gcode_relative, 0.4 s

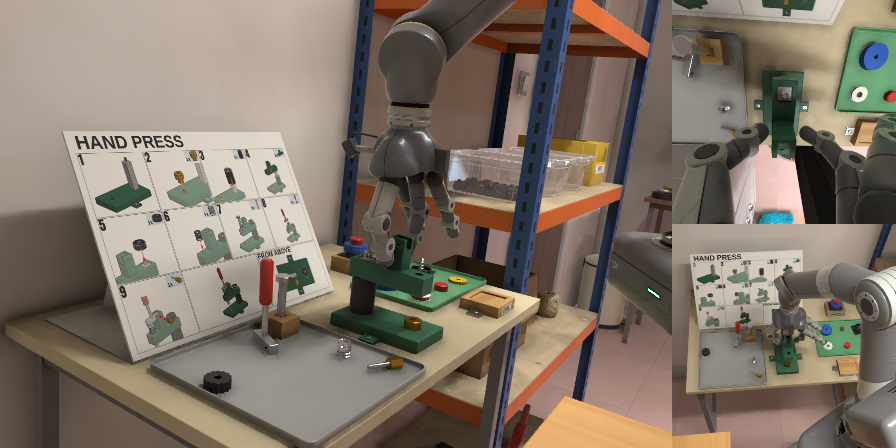R 469 -53 131, -3 -3 -100, -51 -86 4, 41, tips 0 -33 176, 30 122 160, 0 31 178, -30 123 158. Camera 508 816 343, 6 -98 -21, -99 -8 9

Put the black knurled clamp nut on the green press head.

G91 G1 X0.0 Y-0.1 Z9.2 A0.0 B0.0 C0.0 S40.7
